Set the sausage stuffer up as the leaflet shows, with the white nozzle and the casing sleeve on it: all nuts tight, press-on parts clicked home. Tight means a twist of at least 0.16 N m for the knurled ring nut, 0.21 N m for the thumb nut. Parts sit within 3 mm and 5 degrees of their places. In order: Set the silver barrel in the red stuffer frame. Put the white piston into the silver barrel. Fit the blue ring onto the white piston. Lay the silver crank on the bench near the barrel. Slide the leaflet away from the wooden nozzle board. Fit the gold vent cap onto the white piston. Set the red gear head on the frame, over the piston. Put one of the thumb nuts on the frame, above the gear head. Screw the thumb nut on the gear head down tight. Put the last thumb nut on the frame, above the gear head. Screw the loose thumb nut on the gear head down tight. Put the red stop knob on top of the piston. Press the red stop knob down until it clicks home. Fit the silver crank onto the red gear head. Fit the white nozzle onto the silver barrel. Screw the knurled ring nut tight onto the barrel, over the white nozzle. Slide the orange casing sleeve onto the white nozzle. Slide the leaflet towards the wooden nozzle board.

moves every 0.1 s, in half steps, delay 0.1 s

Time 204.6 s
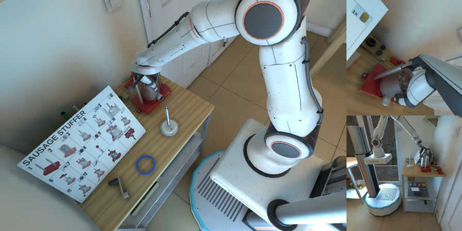C559 R458674407519597518432500573091t522517677i534628678m508629678r486560580l469559572e541545333

hold
hold
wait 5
R502498499t503546490i497475499m500476497
Rt501518498i499491500m500491499
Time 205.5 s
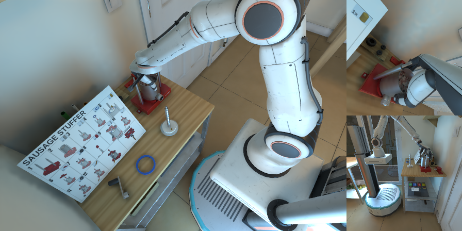C559 R458674407519597518432500573091t523517677i534628678m508629678r486560580l469559572e541545334

Rt500499500i500501500m500501500
Rt500499500i500501500m500501500
Rt500498500i500501500m500501500
Rt500498500i500501500m500501500
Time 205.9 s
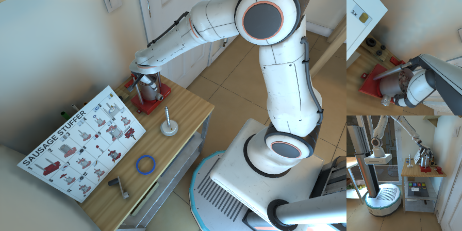C559 R458674407519597518432500573096t523514677i534631678m508632678r486560580l469559572e540545334

Rt500496499i500504500m500504500r500499501l500499501
Rt499489499i499510500m501510500r500500505l501497504
Rt499487500i499510500m501511500r500498505l502496506
Rt499491500i499503500m501504499r500498510l501498507
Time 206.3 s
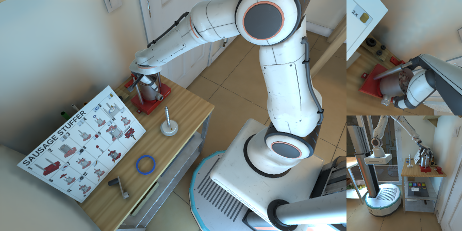C559 R458674407519597518432500573112t522507676i534639678m508640678r486560583l469557575e540545334

Rt499497500i500497500m500498499r500498507
Ri500495500m500495500r500499506l501499503
Rt500501500i500496500m500496500l501500502
Ri500496500m500496500r500500502l501500503
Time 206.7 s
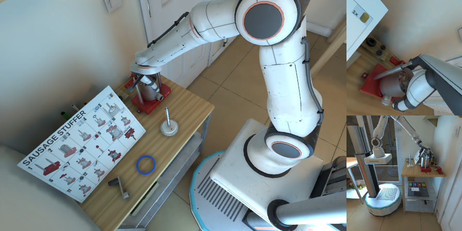C559 R458674407519597518432500573116t521501676i534637678m509639678r486557592l470555582e540545334

Ri500496500m500496500r500500502
Ri500496500m500495500l500500502
Rm500495500
hold
Ri500498500
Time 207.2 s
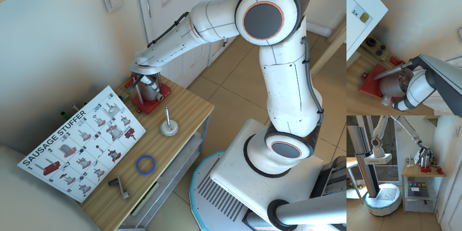C559 R458674407519597518432500573110t521502676i533632678m509633678r486557594l470555585e540545334

Rt500498500i500500501m500499500
R503504501t500493500i500506500m500505500
R501510502i500507500m500506500
R499510503498500501500i500505500
R498502504i500501500m500501500
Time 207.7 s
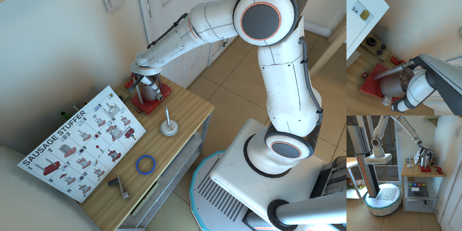C559 R458676407519597518432500573122t521495676i534638678m509638678r486557594l470555585e540546334

hold
R499494503
R497482499
R497466495
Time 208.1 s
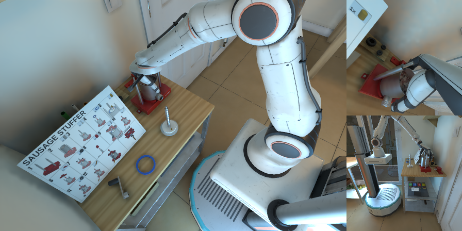C559 R457675408519597517432500573123t521494676i534638678m509638678r486557594l470555585e539546335

R493446490
R489438488
R492454491
hold
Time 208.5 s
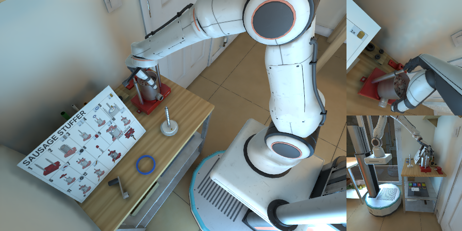C559 R455666406518597517432500573123t521494676i534638678m509638678r486557594l470555585e543543331

hold
hold
R509486492501514502500t500504500i500498500m500497500
R515472483502530503500t500510500i500492500m500492500
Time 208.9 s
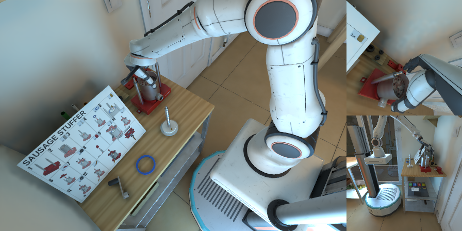C559 R455664406519597517432500573123t521494676i534638678m509638678r486557594l470555585e543543331

R520458472503544508500t500514500i500488500m500488500
R524456464501554509500t500513500i500488500m500488500
R530464455503560508500t500513500i500488500m500488500
R532480448503562508500t500512500i500488500m500488500
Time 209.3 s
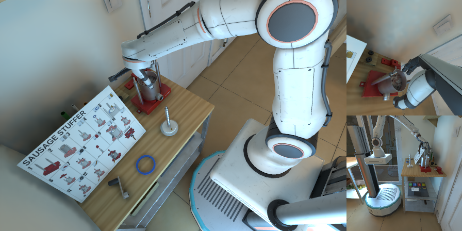C559 R459656399517598511462496592093t522510676i533624678m509624678r486557594l470555585e546541326

R536492443503562508500t500511500i500488500m500488500
R539496444500562507500t500510500i500488500m500488500
R537498445500560507500t500509500i500488500m500488500
R536498446502560506500t500509500i500488500m500488500
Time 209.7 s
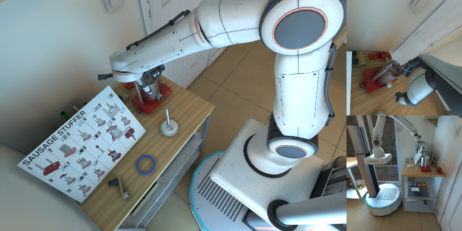C559 R466654388514599506502493600066t522523676i534610678m509610678r486557594l470555585e545540322

R537500445502562506500t500509500i500488500m500488500
R537500448500560507500t500509500i500495500m500495500
R538500447498562508500t500507500i500496500m500496500
R538498447498562508500t501510498i499493498m500494498r500500498l501500499
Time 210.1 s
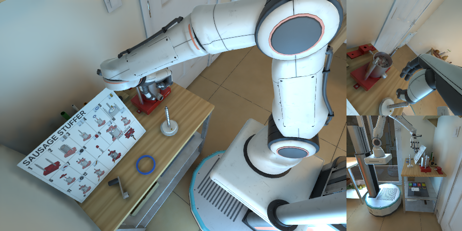C559 R473654377509600502546494589041t522534676i534596678m509596678r486557594l470555585e543541320

R536498451500560507500t500499500i500498500m500498500r499500500l501500500
R533498453500560507500t500504500i500498500m500498500r500500499
R527500462499550506500t501518495i499492498m500493497r500501497l500501497
R521500474499538503500t500502500i500499500m500499500r500501500l500501500
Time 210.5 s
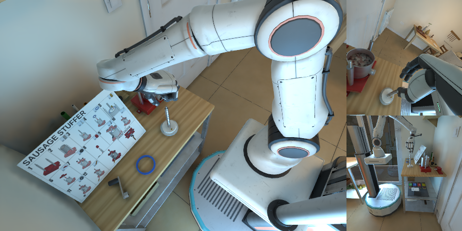C559 R480654364501600500583499556030t522541676i533592678m509592677r486557593l470555584e543541319

R513498486498520501500t499493502i501504501m500504502r500500501l500500501
R505498497498506501500
hold
Ri500501500
